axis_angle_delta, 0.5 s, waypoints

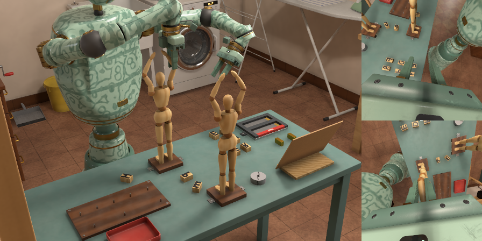R 474 -6 420, 0 0 -100, 96 -30 0, 16. L 456 281 276, -15 -69 -71, -97 25 -3, 41. Base. Camera 1588 -1140 1049, -61 63 -48, 74 67 -4

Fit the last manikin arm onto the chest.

right position: 0.0 -0.1 -0.1; gripper: 3.6
left position: 0.0 0.0 0.0
base: 0.0 0.0 0.0
